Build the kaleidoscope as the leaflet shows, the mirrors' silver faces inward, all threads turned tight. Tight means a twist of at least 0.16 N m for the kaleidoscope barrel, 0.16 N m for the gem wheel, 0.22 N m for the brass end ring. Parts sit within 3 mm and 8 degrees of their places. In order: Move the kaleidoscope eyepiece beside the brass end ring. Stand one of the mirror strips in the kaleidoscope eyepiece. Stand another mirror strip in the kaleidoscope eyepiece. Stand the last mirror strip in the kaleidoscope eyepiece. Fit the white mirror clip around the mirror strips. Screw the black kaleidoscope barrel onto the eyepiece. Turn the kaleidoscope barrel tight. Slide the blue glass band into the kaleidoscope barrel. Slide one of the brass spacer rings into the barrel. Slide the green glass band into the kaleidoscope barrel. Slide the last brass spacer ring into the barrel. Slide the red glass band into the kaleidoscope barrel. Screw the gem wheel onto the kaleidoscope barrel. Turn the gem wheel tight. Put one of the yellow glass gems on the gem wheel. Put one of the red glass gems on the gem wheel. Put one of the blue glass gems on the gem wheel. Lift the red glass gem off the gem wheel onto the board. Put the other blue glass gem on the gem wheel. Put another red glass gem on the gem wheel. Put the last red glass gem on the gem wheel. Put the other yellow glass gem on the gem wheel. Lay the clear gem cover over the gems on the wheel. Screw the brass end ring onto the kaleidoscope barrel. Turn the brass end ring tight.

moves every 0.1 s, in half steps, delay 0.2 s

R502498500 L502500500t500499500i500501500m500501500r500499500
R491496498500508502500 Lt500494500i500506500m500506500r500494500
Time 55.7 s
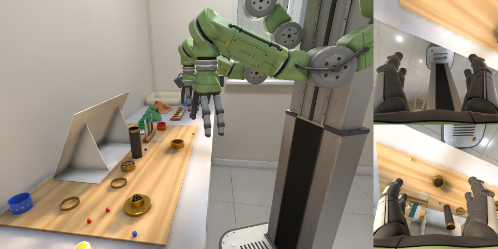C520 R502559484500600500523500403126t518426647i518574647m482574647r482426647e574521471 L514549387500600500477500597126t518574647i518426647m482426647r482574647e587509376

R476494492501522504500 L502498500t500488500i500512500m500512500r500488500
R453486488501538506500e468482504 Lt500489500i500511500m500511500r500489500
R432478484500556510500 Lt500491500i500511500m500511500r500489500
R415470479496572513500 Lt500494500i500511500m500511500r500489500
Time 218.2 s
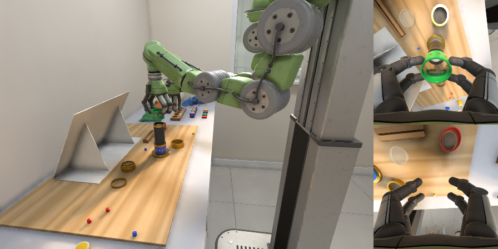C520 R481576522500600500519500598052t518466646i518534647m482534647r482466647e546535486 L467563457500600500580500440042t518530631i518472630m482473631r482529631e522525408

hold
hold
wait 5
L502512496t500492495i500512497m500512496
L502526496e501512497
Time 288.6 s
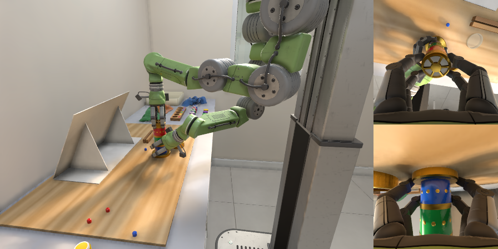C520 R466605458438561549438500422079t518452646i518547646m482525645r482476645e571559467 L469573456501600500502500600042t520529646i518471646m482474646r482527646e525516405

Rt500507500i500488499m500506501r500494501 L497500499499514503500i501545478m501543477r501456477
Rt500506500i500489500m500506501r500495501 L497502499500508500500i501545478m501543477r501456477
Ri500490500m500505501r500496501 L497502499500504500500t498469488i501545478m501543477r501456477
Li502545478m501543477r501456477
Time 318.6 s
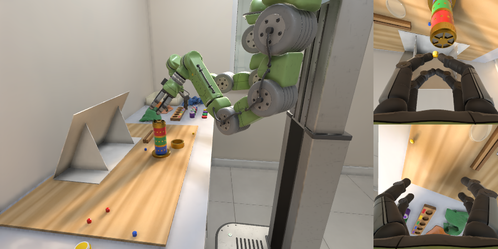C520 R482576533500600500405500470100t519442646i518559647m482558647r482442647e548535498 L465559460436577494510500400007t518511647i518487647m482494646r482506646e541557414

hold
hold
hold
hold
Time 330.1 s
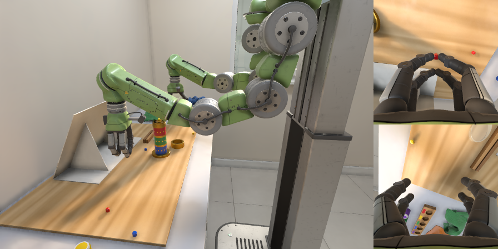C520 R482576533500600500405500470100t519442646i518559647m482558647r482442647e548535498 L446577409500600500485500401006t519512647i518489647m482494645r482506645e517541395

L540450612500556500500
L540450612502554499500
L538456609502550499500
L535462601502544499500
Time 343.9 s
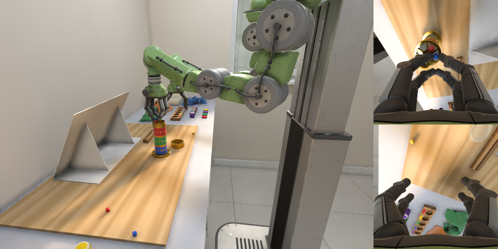C520 R482576533500600500405500470100t519442646i518559647m482558647r482442647e548536498 L466567463500600500408500539007t519511647i518488647m482494646r482506646e524524416

hold
hold
L501490497
L502478496
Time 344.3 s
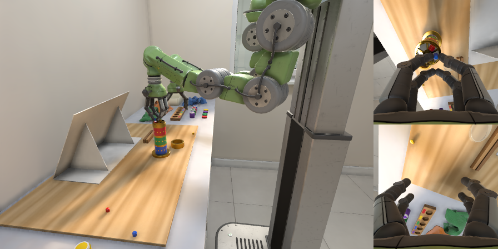C520 R482576533500600500405500470100t519442646i518559647m482558647r482442647e548536498 L466567463500600500408500539007t519511647i518488647m482494646r482506646e524524416

L508472495
L518476491
L528486487
L534496486
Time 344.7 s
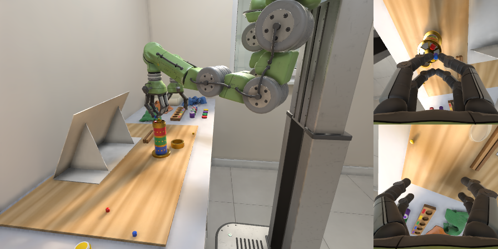C520 R482577533500600500405500470100t519442646i518559647m482558647r482442647e548536498 L467563462500600500408500539007t519511647i518488647m482494646r482506646e525522415

L531500485
L525500487
L515500493
hold
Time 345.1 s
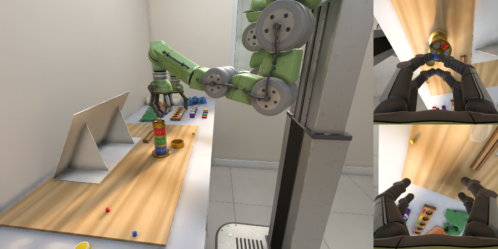C520 R482576533500600500405500470100t519442646i518559647m482558647r482442647e548536498 L473562459500600500408500539007t519511647i518488647m482494646r482506646e530523412

hold
hold
hold
hold
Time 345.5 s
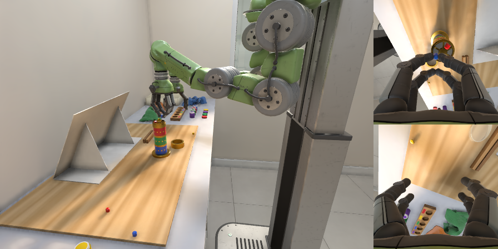C520 R482576533500600500405500470100t519442646i518559647m482558647r482442647e548536498 L474562459500600500408500539007t519511647i518488647m482494646r482506646e530523412

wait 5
L504512495504502507500
L506522494506502513500
L505522497505500511500
L503518498
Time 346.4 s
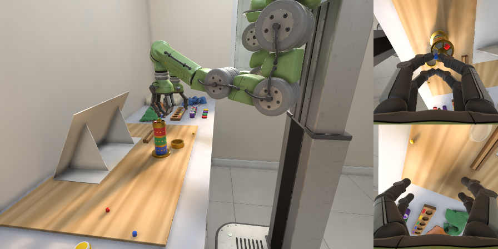C520 R482577533500600500405500470100t519442646i518559647m482558647r482442647e548536498 L474564459497600502408496539007t519511647i518488647m482494646r482506646e533527410

L501510497
hold
hold
hold
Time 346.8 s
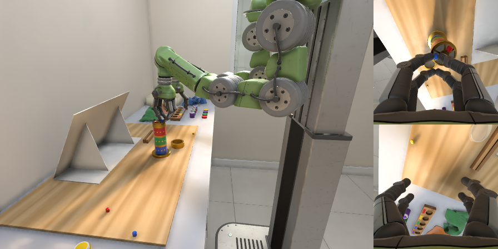C520 R482576533500600500405500470100t519442646i518559647m482558647r482442647e548536498 L474568459493600503408493539007t518511647i518488647m482494646r482506646e534530409

hold
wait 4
Lt500497499i500505499m500503499r500497499
Lt500501500i500501500m500501500r500499500
Li500499500m500499500r500501500
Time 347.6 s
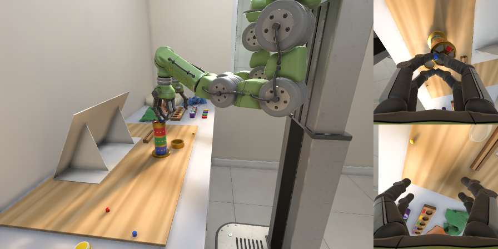C520 R482576533500600500405500470100t519442646i518559647m482558647r482442647e548536498 L474568459493600503408493539007t518511647i518488647m482494646r482506646e534530409

Lt500502500i500499500m500498500r500502500
Lt500502500i500498500m500498500r500502500
Lt500503500i500497500m500497500r500503500
Lt500504500i500496499m500493500r500508500
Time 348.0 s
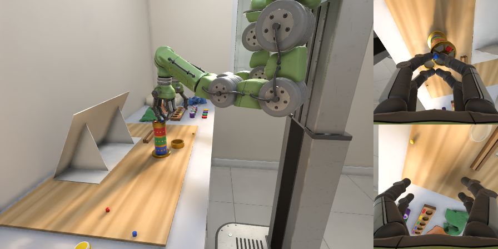C520 R482576533500600500405500470100t519442646i518559647m482558647r482442647e548536498 L474568459493600503408493539011t518513647i518486648m482492646r482508646e534530409

Lt500502500m500493500
Li500499499m500494500r500506500
hold
R500496488499494503500t500505500i500494500m500494500r500506500
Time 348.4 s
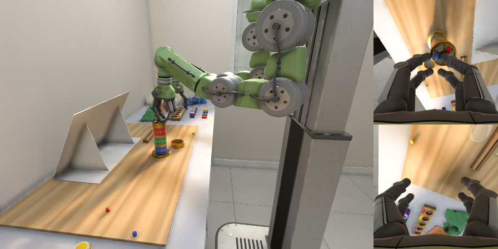C520 R482576533500600500405500470100t519442646i518559647m482558647r482442647e548536498 L474568459493600503408493539018t518517647i518483647m482486646r482515646e534530409

R496492472499482506500t500510500i500489500m500489500r500511500
R490484450498468508500t500510500i500488500m500488500r500512500e513494483 Le498502501
R486480429496454512500t500508500i500488500m500488500r500512500
R483476416495446515500t500505500i500488500m500488500r500512500 L503490498
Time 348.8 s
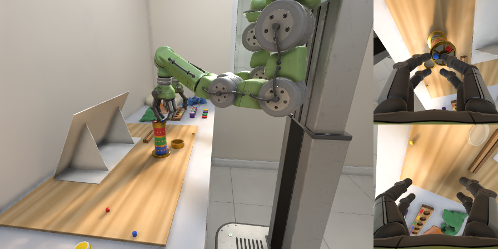C520 R481576529497600499408497461085t519449647i518551647m482550647r482449647e549536496 L474568459493600503408493539017t518517647i518483646m482483646r482517646e534530409

R482476412497442518500t500504500i500488500m500488500r500512500 L503474498
R481474410497440521500t500506500i500488500m500488500r500512500 L499464494
R483474409497442521500t500507500i500488500m500488500r500512500 L494468487502498499500
R483474409498442523500t500511500i500488500m500488500r500512500 L488478470501492497500
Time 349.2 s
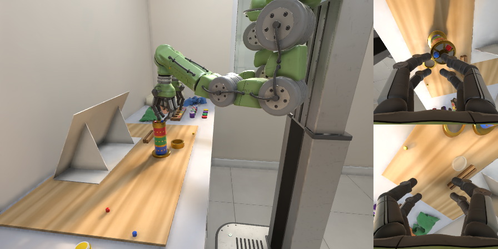C520 R477570511486599494432486428064t519456647i518537647m482536647r482464647e553537490 L474564459493600503408493539017t518517647i518483646m482483646r482517646e533527409

R481476410499440524500t500512500i500488500m500488500r500512500 L478488446499486498500
R481474410500440526500t500512500i500489500m500490500r500510500e503528486 L464496421499480498500
R481474410502442529500t500512500i500495500m500495500r500505500 L454498401501474497500
R482474412503444531500t500509500i500499500m500499500r500501500 L450500390500470496500
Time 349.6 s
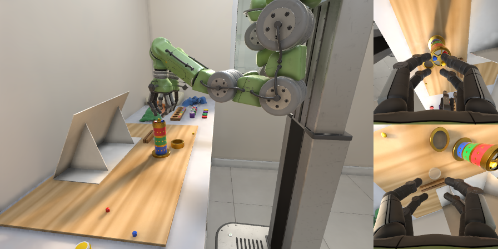C520 R472565492474595484474477406036t519470647i518522647m482522647r482478647e555542486 L470560450494600503406494532017t518517647i518483646m482483646r482517646e532525405

R484472411502444534500t500507498i500487496m500487496r500513496 L448500386500468496500
R484474411505442537500t500501500i500498500m500498500r500502500 L448504386498466497500
R485476412508444540500t500504499i500495498m500495498r500505498 L450508387498466497500
R485476420509450537500t500514495i500484493m500484493r500516493 L454508397498470497500
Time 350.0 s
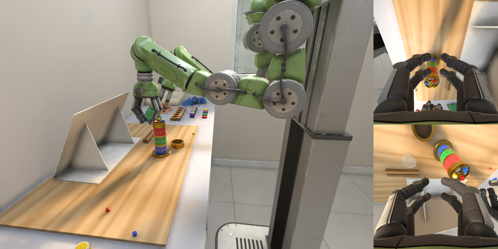C520 R467559472461588473521480404016t519481646i518513645m482513645r482487645e556548483 L458560427497600502401497510017t518517647i518483646m482483646r482517646e527524397

R490480431510456534500t500500501i500502501m500502501r500498501 L461508411497476499500
R492490450507468526500t500497502i500508503m500508503r500492503 L470510434497484499500
R500506477501484513500t500494503 L481508458497490499500
R501512494 L491506478498494501500e493494493
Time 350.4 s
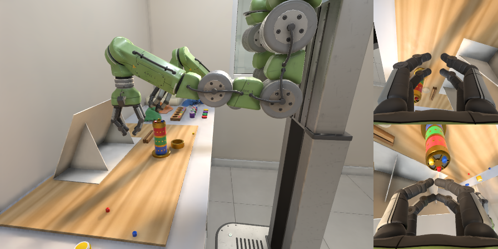C520 R464555455450578463557498418006t519486645i518508644m482509644r482491644e557553481 L449563405499600501401500489017t518517647i518483646m482483646r482517646e521524391

Le501492497
hold
hold
L503498501500500500500
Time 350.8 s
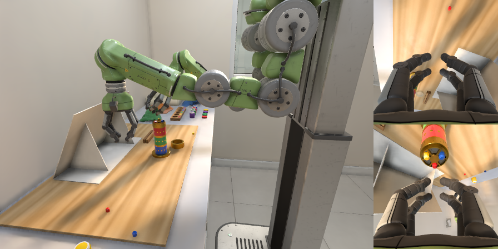C520 R463556453449577461560500420017t519483647i518516646m482516646r482484646e558553481 L446564401500600500401500485017t518517647i518483646m482483646r482517646e520523390

R502500499501500502500
hold
R503500501
hold
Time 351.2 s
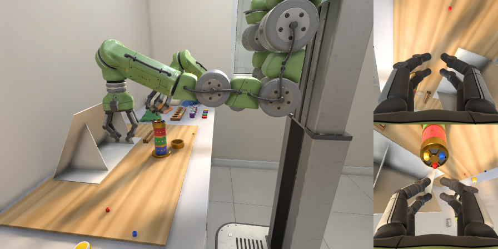C520 R463556453448576461560500420017t519483647i518516646m482516646r482484646e558554481 L446564401500600500401500485017t518517647i518483646m482483646r482517646e520523390

hold
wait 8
R502500503 L501498502
L502498503
hold
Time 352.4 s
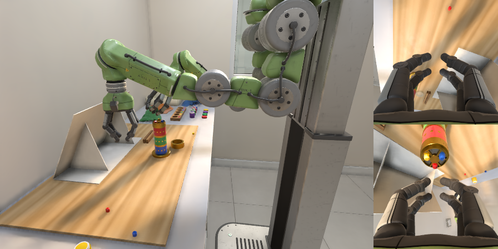C520 R463556453448576461560500420017t519483647i518516646m482516646r482484646e558554481 L446564401500600500401500485017t518517647i518483646m482483646r482517646e520523390

R503498501
hold
R503500501498500501500
R506504501492500510500
R508510502483502522500
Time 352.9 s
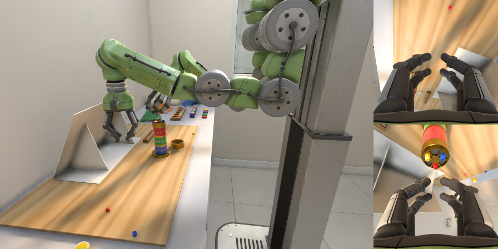C520 R463557453448576461560500420017t519483647i518516646m482516646r482484646e559554481 L446564402500600500401500485017t518517647i518483646m482483646r482517646e520523391

R510518505473502536500
R513522506467502545500
R511518507469502541500
R509514506477502531500
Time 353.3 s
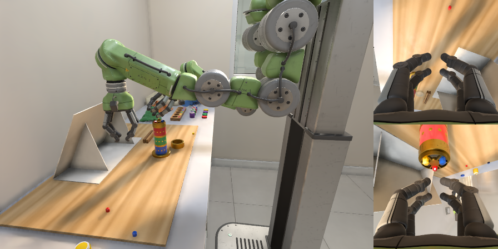C520 R465560454432554450559500420017t519483647i518516646m482516646r482483646e575562482 L446564402500600500401500485017t518517647i518483646m482483646r482517646e520523391

R504514502487502517500
R500516500
R500514500
R503512501
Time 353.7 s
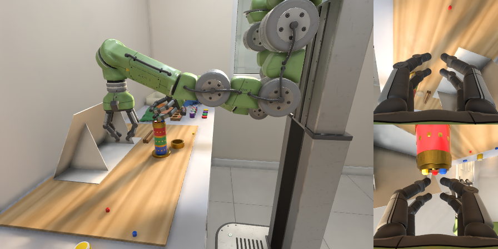C520 R465562455425538446559499419017t519483647i518516646m482516646r482483646e585564481 L446564402500600500401500485017t518517647i518483646m482483646r482517646e520523391

hold
R504502500
hold
hold
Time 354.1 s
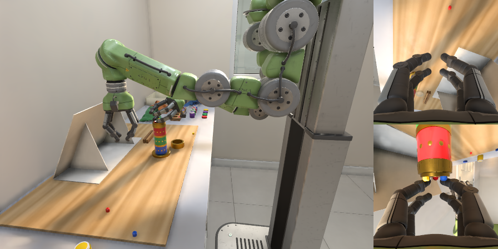C520 R465564455425538446558499419017t519483647i518516646m482516646r482483646e586564481 L446564402500600500401500485017t518517647i518483646m482483646r482517646e520523391

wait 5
Ri500501500
R502500499t500503500i500498500m500498500r500502500
Rt500505500i500496500m500496500r500504500
Rt500501500m500496500r500504500
Ri500495500m500496500r500504500
Ri500495500m500496500r500504500
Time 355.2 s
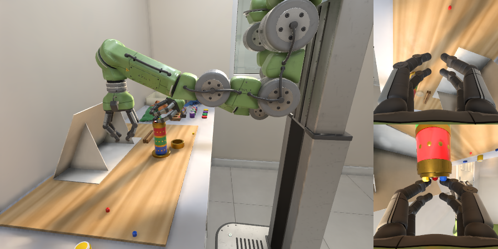C520 R465564455425538446558499419015t519484647i518515647m482513646r482486646e586564481 L446564402500600500401500485017t518517647i518483646m482483646r482517646e520523391

Ri500494500m500496500r500504500
Ri500494499m500496500r500504500
R501502502i500493499m500495500r500505500
Ri500493499m500495500r500505500
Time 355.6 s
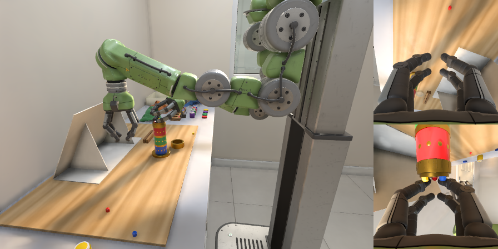C520 R465564454425538446559499419012t518483647i518511647m482509646r482491646e586564481 L446564401500600500401500485017t518517647i518483646m482483646r482517646e520523391

Rt500504499i500496498m500498499r500502499
Rt500507498i500492496m500494497r500506497
hold
hold
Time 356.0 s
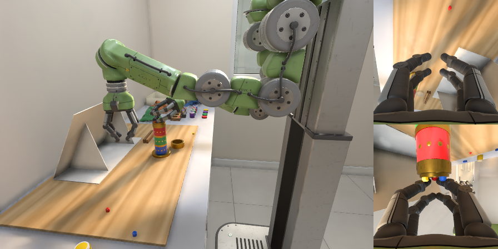C520 R465564454425538446559499419008t518484647i518508647m482506646r482493646e585564481 L446564401500600500401500485017t518517647i518483646m482483646r482517646e520523391

hold
hold
hold
hold
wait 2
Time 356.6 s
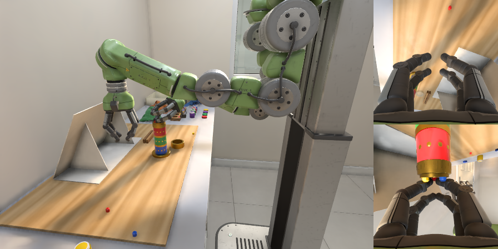C520 R465564454425538446559499419004t518488646i518508646m482506646r482494646e586564481 L446564401500600500401500485017t518517647i518483646m482483646r482517646e520523391

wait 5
R501498502t500501500i500497499m500497499r500503499
Rt500501500i500499500m500499500r500501500
Rt500499500i500501500m500501500r500499500
Rt500498500i500502500m500502500r500498500
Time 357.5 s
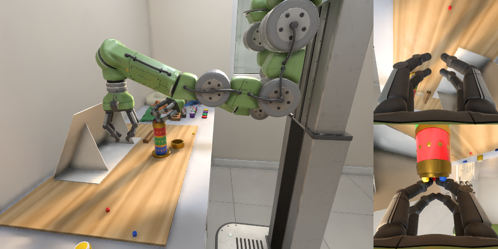C520 R465564455425538446559499419004t518488646i518508646m482506646r482493646e585564481 L446564401500600500401500485017t518517647i518483646m482483646r482517646e520523391

Rt500497500i500502500m500502500r500498500
R502496499t500496500i500503500m500503500r500497500
R502484499t500494500i500509500m500509500r500491500
R502472499502500499500t500496500m500509500
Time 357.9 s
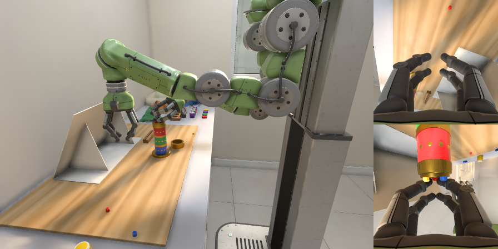C520 R465564455425538446558499419009t518486646i518510646m482509647r482491647e585564481 L446564402500600500401500485017t518517647i518483646m482483646r482517646e520523391

R502470499506500491500t500499500i500505500
R504474500514500482500r500497500
R504482500526498467500
R503488501536498452500r500499500
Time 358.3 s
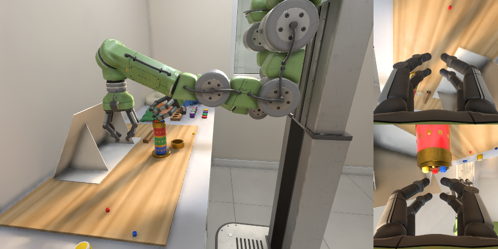C520 R465560455427543447558499419020t518481646i518518646m482517647r482483646e581563482 L446564402500600500401500485017t518517647i518483646m482483646r482517646e520523391

R502490503543500440500
R502490503548500434500
R504488502545498441500
R503488501538498452500
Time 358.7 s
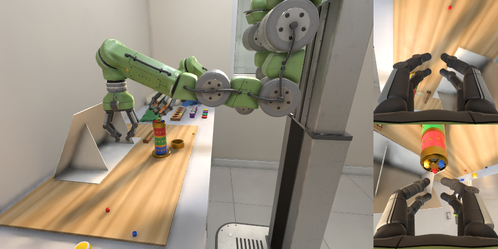C520 R467558455451579464559499419020t518482646i518518646m482518647r482482646e557551480 L446564402500600500401500485017t518517647i518483646m482483646r482517646e520523391

R503492501534500457500
R503494501531500459500
R504496502528498461500
R504500502527498464500
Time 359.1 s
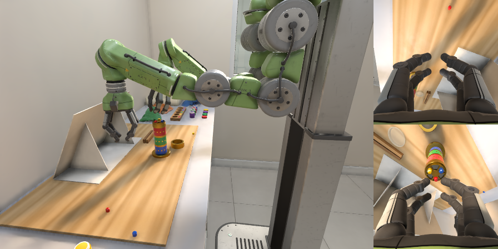C520 R467557456484598489559500419020t518482646i518518646m482518647r482482646e542531475 L446564401500600500401500485017t518517647i518483646m482483646r482517646e520523391

R504502502523500469500
R506500501519500474500
R506500501512500485500
R506500501504500495500
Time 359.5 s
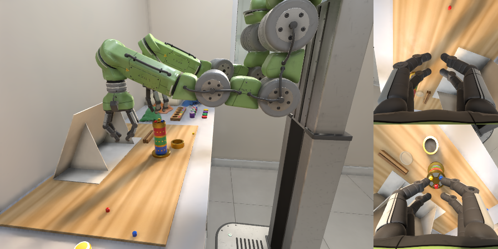C520 R468557457509599507560500420020t518482646i518518646m482518647r482482646e534513471 L446564401500600500401500485017t518517647i518483646m482483646r482517646e520523391

hold
R504500502500500500500
hold
hold
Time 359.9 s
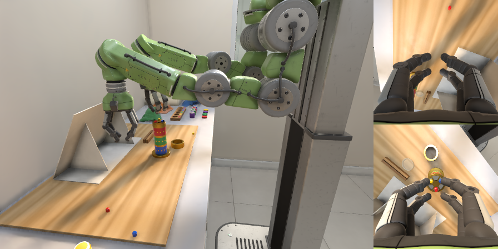C520 R469556457514598510560500420020t518482646i518518646m482518647r482482646e533511470 L446564401500600500401500485017t518517647i518483646m482483646r482517646e520523391

Rt500493502i500507502m500507502r500493502
Rt500477505i500524505m500524505r500476505
Rt500460504i500542503m500542503r500458503
Rt500456498i500546498m500546498r500454498
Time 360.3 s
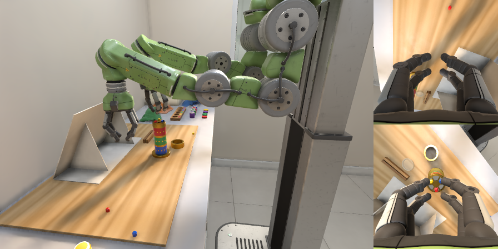C520 R468557457514598510560500420029t518477648i518522648m482522648r482478648e533511470 L446564401500600500401500485017t518517647i518483646m482483646r482517646e520523391

Ri500533495m500533495r500467495
Rt500483496
hold
hold
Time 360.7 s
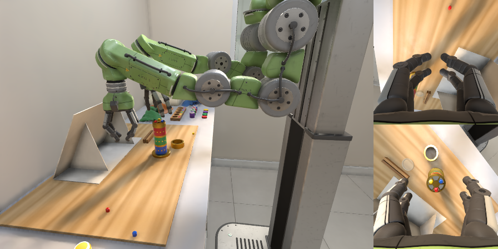C520 R469557457514598510560500420124t518430648i518570648m482570648r482430648e533511470 L446564401500600500401500485017t518517647i518483646m482483646r482517646e520523391

Rt500505500i500499500m500499500r500501500
Rt500513500i500493500m500493500r500507500
Ri500489500m500489500r500511500
Rt500509499i500489499m500490499r500510499
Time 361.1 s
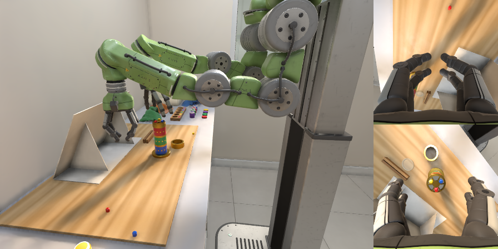C520 R469557457514598510560500420123t518432647i518571647m482571647r482429647e533511470 L446564401500600500401500485017t518517647i518483646m482483646r482517646e520523391

Rt500506499i500490499m500490499r500510499
Rt500505500i500489500m500489500r500511500
Rt500505500i500488500m500488500r500512500
Rt500506500i500488500m500488500r500512500
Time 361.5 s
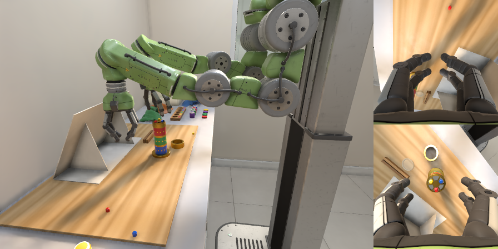C520 R469557457514598510560500420098t518442647i518556646m482556647r482444647e533511470 L446564401500600500401500485017t518517647i518483646m482483646r482517646e520523391

Rt500507500i500488495m500489496r500512496
Rt500508500i500488489m500488490r500512490
Rt500508499i500487485m500487485r500513485
Rt500509495i500489489m500489488r500511488
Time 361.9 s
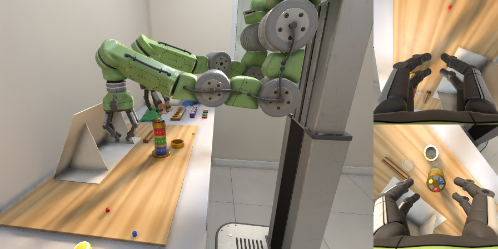C520 R469557457514598510560500420072t518451647i518539641m482540642r482460642e533511470 L446564401500600500401500485017t518517647i518483646m482483646r482517646e520523391

Rt500509492i500489495m500490494r500510494
Rt500509488i500490498m500490498r500510498
Rt500511489m500489500r500511500
Rt500510493i500495500m500494500r500505500
